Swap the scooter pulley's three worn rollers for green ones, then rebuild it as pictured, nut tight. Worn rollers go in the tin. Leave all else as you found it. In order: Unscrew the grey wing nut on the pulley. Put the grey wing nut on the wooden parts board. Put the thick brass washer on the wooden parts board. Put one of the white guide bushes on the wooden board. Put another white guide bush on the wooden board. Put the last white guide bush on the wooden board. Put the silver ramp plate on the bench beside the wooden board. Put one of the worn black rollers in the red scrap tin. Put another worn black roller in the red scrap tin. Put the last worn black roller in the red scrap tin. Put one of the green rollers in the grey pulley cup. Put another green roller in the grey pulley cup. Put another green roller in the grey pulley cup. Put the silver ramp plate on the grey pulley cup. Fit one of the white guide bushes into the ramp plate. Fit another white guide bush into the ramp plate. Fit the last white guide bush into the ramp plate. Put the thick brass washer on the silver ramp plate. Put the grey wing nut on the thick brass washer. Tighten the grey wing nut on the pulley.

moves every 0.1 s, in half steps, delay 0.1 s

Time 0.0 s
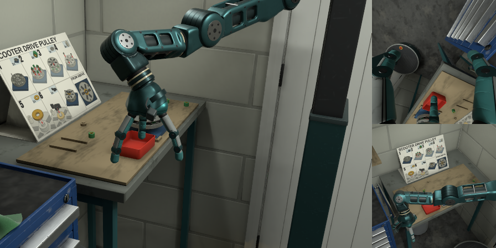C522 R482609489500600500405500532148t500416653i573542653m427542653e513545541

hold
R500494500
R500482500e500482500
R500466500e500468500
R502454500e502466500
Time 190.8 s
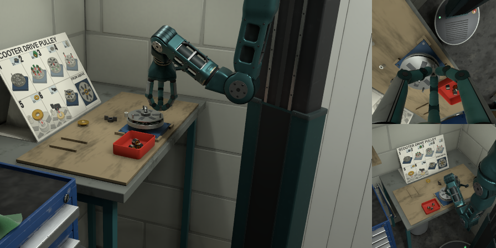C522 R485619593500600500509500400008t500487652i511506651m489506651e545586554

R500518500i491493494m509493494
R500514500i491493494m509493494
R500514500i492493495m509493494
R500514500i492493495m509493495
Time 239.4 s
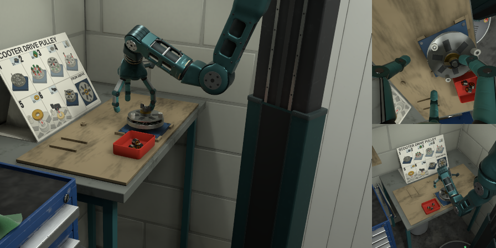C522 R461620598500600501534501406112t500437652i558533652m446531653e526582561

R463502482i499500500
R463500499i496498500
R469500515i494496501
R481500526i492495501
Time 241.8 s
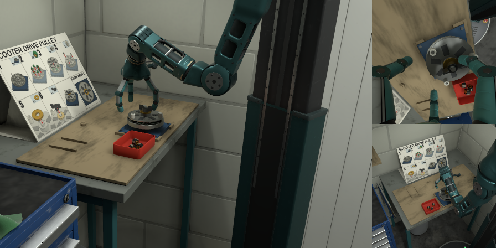C522 R464621600500600500535500406101t500444652i554531652m450529653e528583561

R527502490500468500500t500504500i490494500m510494500
R524502487500462500500t500502500i489494500m510494500
R524502487500462498500t500503500i489494500m503498500
R524504487500464498500t500508500i490494500m497502500
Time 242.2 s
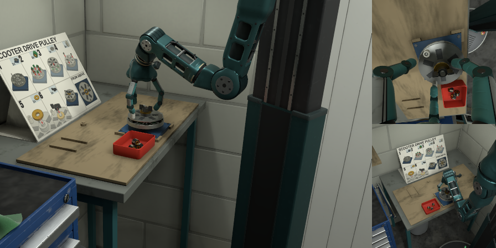C522 R469621598499600500556500417079t500450652i541524652m461523652e536585558

R521504491500468500500t500512500i490494500
R512502495500482500500t500512500i490494500
R502500499500494500500t500512500i491495500
Rt500510500i496498500
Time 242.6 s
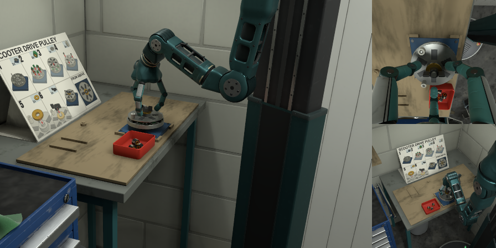C522 R473621596500600500570500428064t500463653i529517652m456525653e541586557

Rt500505500i497498500
Rt500502499i497498499m504498500
Rt500509497i486492495m516491498
Rt500502500i499500500m504498500
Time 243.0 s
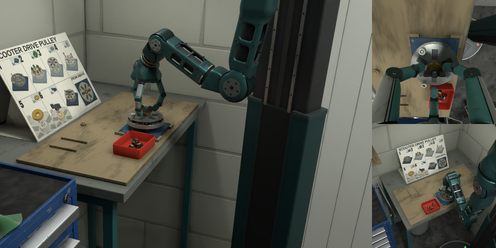C522 R473621596500600500570500429054t500470652i524514652m458524652e541586557

Rm505497500
Rm505497501
Rm510494500
Rm510494500
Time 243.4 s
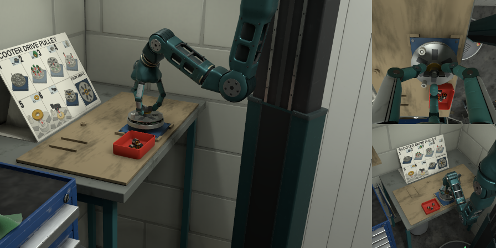C522 R473621596500600500570500428046t500472652i524514652m467519653e541586557

Rt500508497i490494496m508495497
Rt500499500i501500500m501499500
Rt500498501i502501501m501499501
hold
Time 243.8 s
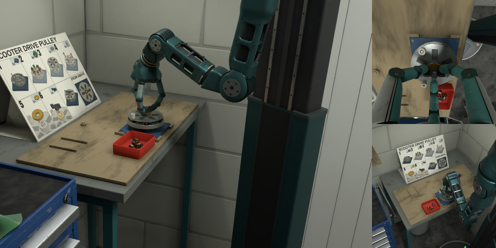C522 R473621596500600500570500428035t500475651i521512651m475514651e541586557

hold
Rt500505500i496498500m504498500
R502500499500502500500t500504499i496498499m504497499
Rt500512496i486492494m514492494
Rt500504500i497498500m504498500
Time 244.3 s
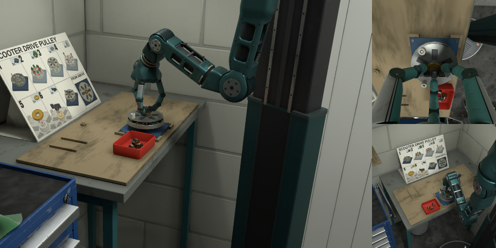C522 R473621596500600500569500428034t500475652i522512652m478513653e541586556

Rt500507501i501501501m505497501
Rt500508501i505503502m495503502
Rt500504499i497498499m503498499
Rt500510495i485491494m513492494
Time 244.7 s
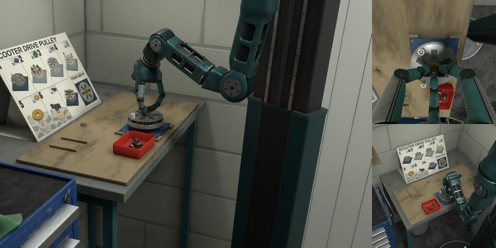C522 R473621597500600500569500428023t500482653i519511652m483510652e542586556

R500502498t500516490i476486487m523487487
Rt500523486i473484482m528484480
R501500496500502500500t500524485m529483479
R500500498500514500500t500522487i474485482
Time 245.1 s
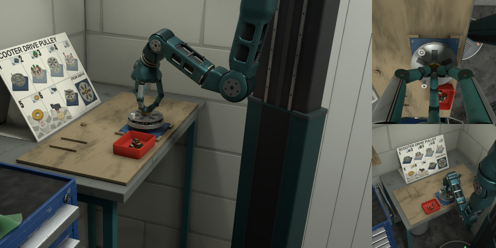C522 R473621597500600500569500428015t500484651i514508650m486508651e541586556

R500500498498526500500
R501500496500534500500t500521488
R501500496500536500500
R501500496500534500500
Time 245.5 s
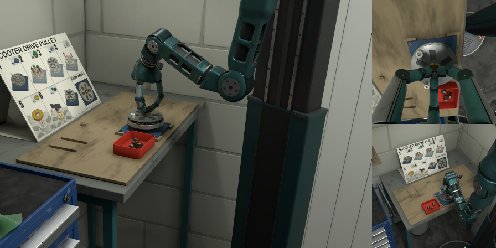C522 R473622597500600500556500417015t500486651i514508650m486508651e540586557

R501500496500534500500
R501500496500536500500
R501500496500536500500
R501500496500534500500
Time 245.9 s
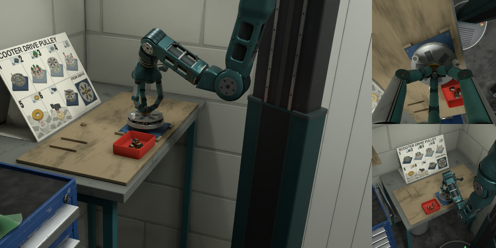C522 R473622597500600500534500406014t500486651i514508650m486508651e537585557

R501500496500534500500
R501500496500536500500
R501500496500534498500t500519489i473485481m528482479
R501500496500522498500
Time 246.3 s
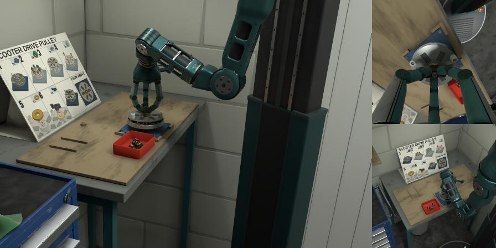C522 R473622597499600500509500400014t500486651i514508650m486508651e534585558

hold
Rm528482478
Rm528482478
R499500496500504500500m528482478
